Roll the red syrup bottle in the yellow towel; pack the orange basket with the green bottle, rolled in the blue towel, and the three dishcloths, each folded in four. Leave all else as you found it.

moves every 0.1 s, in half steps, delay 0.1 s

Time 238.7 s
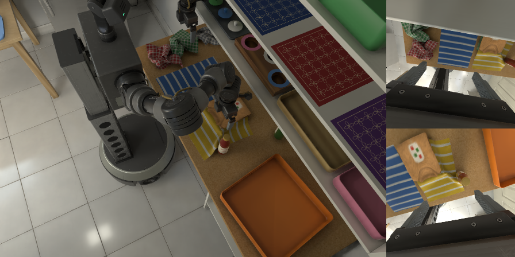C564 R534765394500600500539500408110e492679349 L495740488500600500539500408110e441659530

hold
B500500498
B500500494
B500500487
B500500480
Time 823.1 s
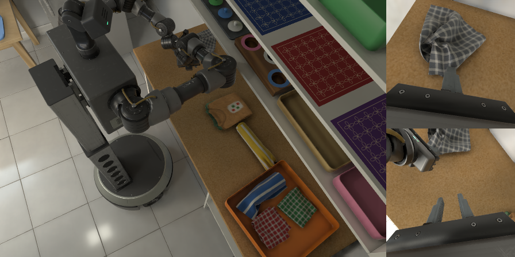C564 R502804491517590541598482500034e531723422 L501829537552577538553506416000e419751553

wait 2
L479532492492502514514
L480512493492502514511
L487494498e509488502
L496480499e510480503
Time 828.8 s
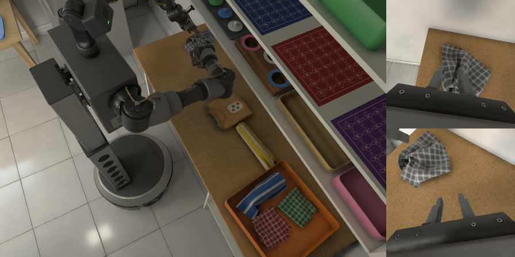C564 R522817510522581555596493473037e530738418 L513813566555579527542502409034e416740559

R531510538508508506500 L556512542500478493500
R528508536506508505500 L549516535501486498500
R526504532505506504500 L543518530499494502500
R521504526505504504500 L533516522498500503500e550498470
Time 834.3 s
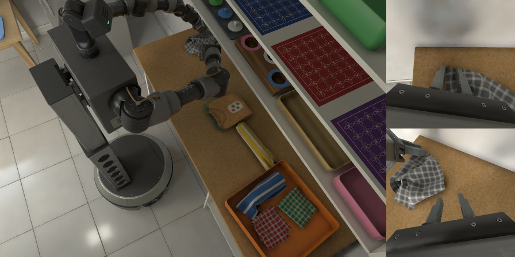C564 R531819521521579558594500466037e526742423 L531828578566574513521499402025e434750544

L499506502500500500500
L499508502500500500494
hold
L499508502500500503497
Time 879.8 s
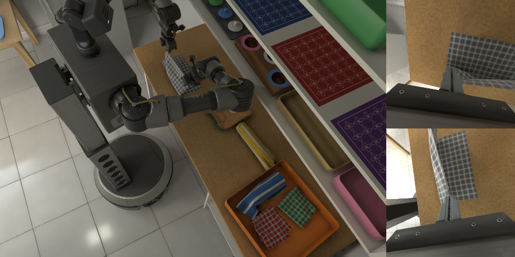C564 R497807468474589538587505549002e544720393 L471806518495599515541516410002e440706547

R531522518497500508500e499510502 L527524518511488506500
R529528514498502509500e498518503 L527528518511486506500
R526530515498502509500e496518505 L524530515509486504500
R523530512497500508500 L519530514509486504500
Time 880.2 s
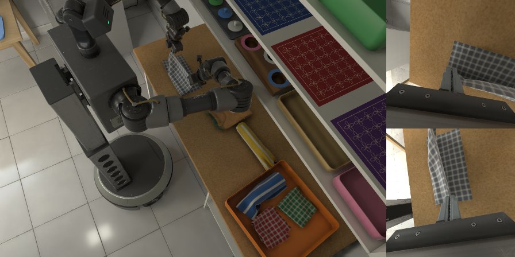C564 R503812472468588536587512548002e544723394 L476811522489597521548524416002e446710541

R519530512496500505500 L515532514509486504500
R517526510498500503500 L514530511506486505500
R514526508 L511528508505486504500
R512524507500500503500 L510524507505488504500
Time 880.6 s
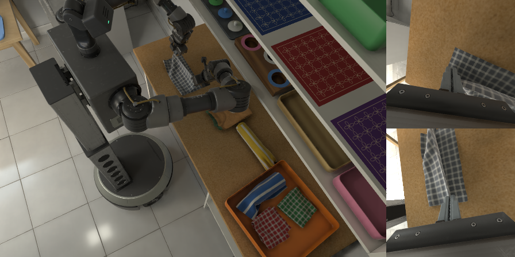C564 R508818474465587534586516548002e543728397 L480818525482595525556530423002e452717535

R508520503 L506520505505490504500
R506512502499500502500 L505514504503494502500
R502506501 L502508501
R500502500
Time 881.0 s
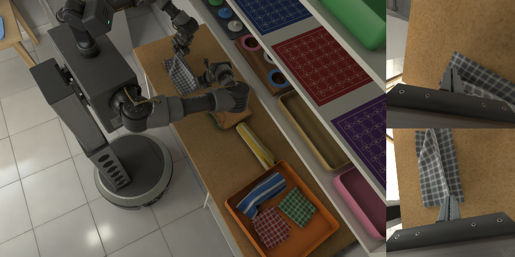C564 R509821475464587534586517548002e542730398 L481822525479594526559533426002e454720532

L499500502501500498500
hold
hold
R500500500
hold
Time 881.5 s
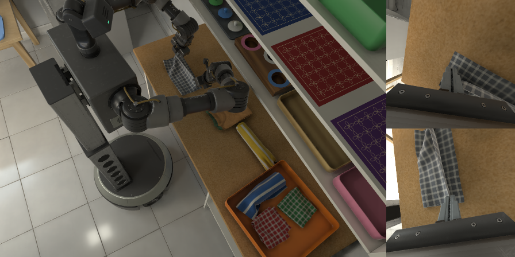C564 R509821475464587534586517548002e542730397 L481822526480594526559533427002e454720532

R500504503 L502504501500498500500
R503508502 L504508501
R506514505499500502500 L508514503498498499500
R509518504 L511516506498498499500
R510520507499500502500 L511518506498496499500
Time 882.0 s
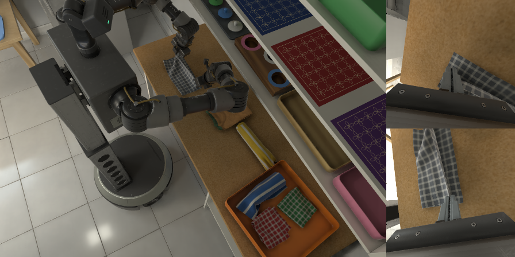C564 R510823476464587534586517548002e541731398 L482823526480594526560533427002e454721532

R510518507499500502500 L511518506498496499500
R508514503 L508514503500496497500
R506512502499500502518 L505510504500498497520
hold
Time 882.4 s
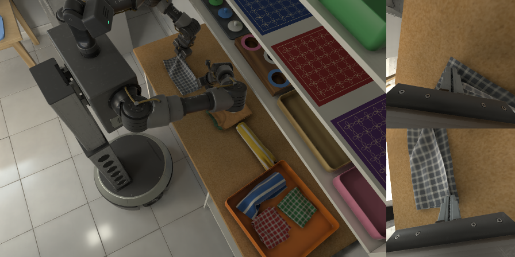C564 R512827477463587533586519548002e540733400 L484827527480595524562531428002e455724531

L502502501
hold
hold
hold
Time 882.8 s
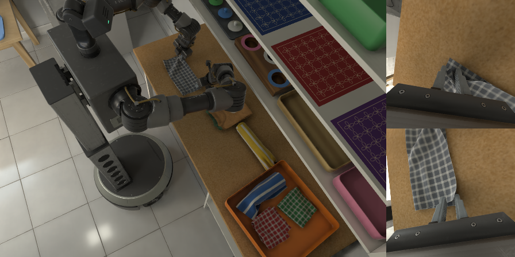C564 R512827477462587532586520548020e540734401 L484827527481595524563531429022e454725531

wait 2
L499500502
R508500499502500497500 L500500510498502496500
R517500498502500494500 L501500518496504495500
R522500497503500490500 L504500525498506493500
R523500500501500488500 L504500528496508492500
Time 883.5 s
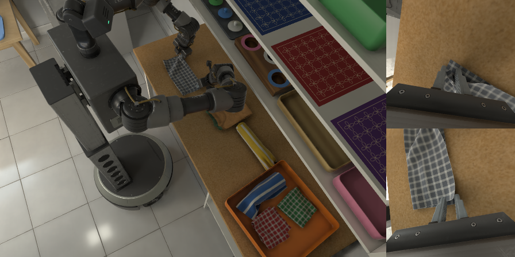C564 R514827477465587533586517548020e541733400 L484827530483596523562528427022e452724534

R524500498502500487500 L504500528496508492500
R522498497502500487500 L504498528497508490500
R524496495504500485500 L505496526496508489500e469498534
R522492497502500484500e505480496 L504492528494510488500e463504540
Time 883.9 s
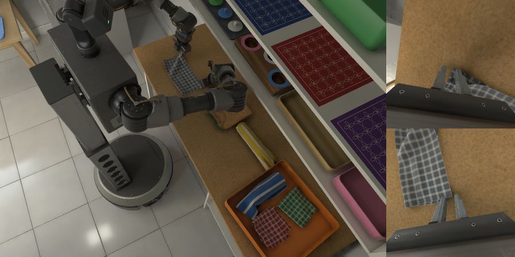C564 R519827476472589535587509548020e541732399 L485827535489597522560524423022e449723538

R520484497503500482500e504474498 L502484524494512488500e454502548
R513474500504500481500 L499474522494512485500e448498549
R504462498505500476500 L495462516492514484500
R496456495505500476500 L493456510494514485500
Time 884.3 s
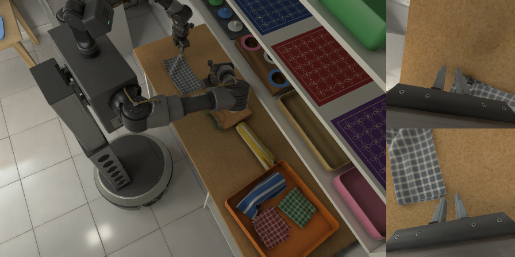C564 R523824476482591537588497548020e542728398 L486824540499598518556516418022e440723547

R495466496502500484500 L495466504496510489500
R497488498
hold
hold
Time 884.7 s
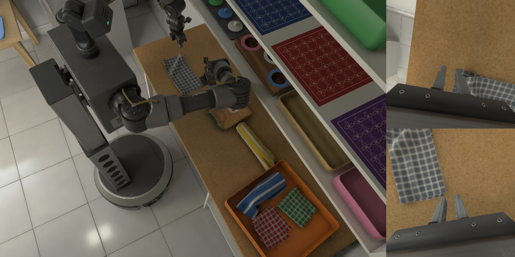C564 R522818475493592539587487548020e543723397 L485818541508599515551509414022e432720553

hold
hold
hold
L497500500
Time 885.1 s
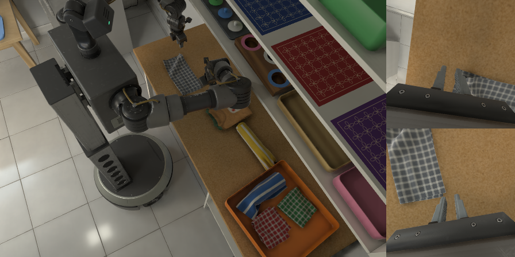C564 R522818475493592538587487548020e543723397 L485818541508599515551509414022e432720553

R498500499
hold
L498500499
hold
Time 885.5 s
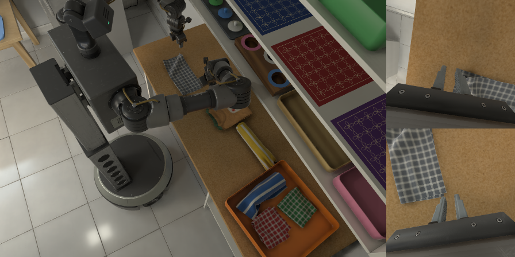C564 R522818475493592538587487548020e543723397 L485818541508599515551509414022e432720554

hold
R494498501501494496503 L496494502501504498504
R489496502499490492508 L489488504501506496513
R479492504497484488500 L481482506502512494500
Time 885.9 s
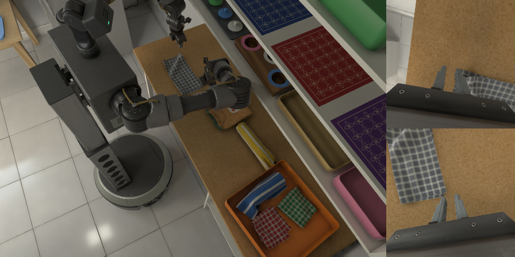C564 R522818475493592539586486549020e543723398 L484818541508599515550509414022e432719554

R471490506495480484513 L474478508502516491520
R467488508494476481500 L470472510503518490500
R466488509494472478506 L467470510504520488510
R467490510494470478500 L466472509504522488500
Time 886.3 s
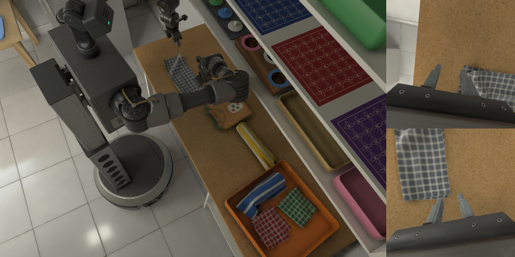C564 R516816477499594535575478562041e540718406 L479813543516597516540508409053e421715560

R469492512493470480505e473472555 L466474509503522490506
R470492513492468484500 L466476509502518491500
R471492516490466487506 L467478508502514494505
R474494515488466489500 L467482508501510496500
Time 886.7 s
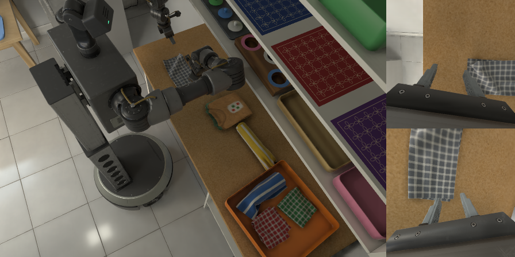C564 R510815479504595531559473576046e536714414 L473808544525596515529507405062e411713565

R474494518487466490505 L470480507501510496506
R477494518489466492500 L468482506501512496500
R476494519489466492505 L468484506502512494506
R476494519489466492500 L466484505502510494500
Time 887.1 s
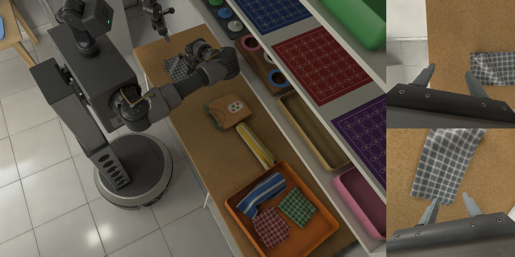C564 R505814482504597524537476590057e530711423 L467805546529595514522507403073e401712568

R474496521487464490505 L469484504502510497505
R474496521487464490500e455480549 L469484504502512497500
R476498519489466492505 L468486503501512496506e445494506
R477498520490466493500 L466486502501510496500
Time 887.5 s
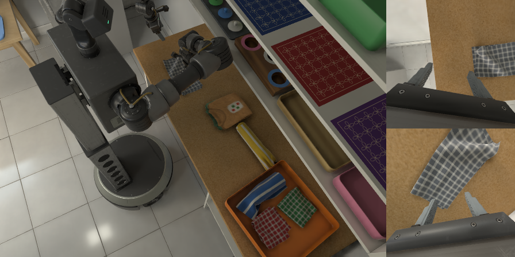C564 R499813487505599516509483598072e521707434 L459801547534593513513509401090e388711570

R476498522489464494506 L467484500501510496506
R477498520490464497500e466500532 L468484499502510497500
R476500519490464500506e474510525 L468486499502510497507
R474500521490464500500e475514524 L468486499502510497500
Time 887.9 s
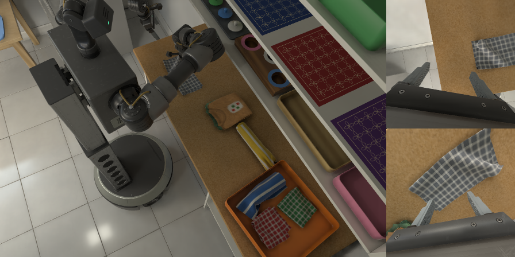C564 R495812491505599510484491598084e514707441 L453798547537592511506509401102e378710570

R476500522490464500504e471514526 L467486498501510496504
R476500522490468500500e467512528 L470486497501508496500
R478500519492472501500e474510521 L472490497502508497503
R484500515494478501500e481510516 L480492497501506498500
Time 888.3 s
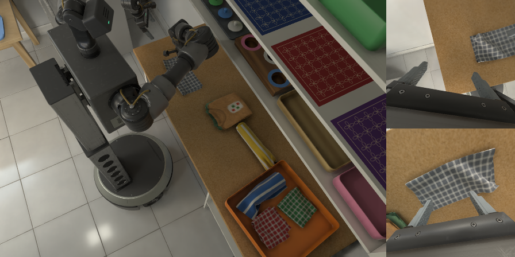C564 R491813495503600505464497593088e510709445 L447796547540591510501510401107e370710570

R491500508497484500500e488510509 L485496496501504498500
R496498505498492499500e494508505 L494496498
R497500500498496499503e495506504
Re499500502
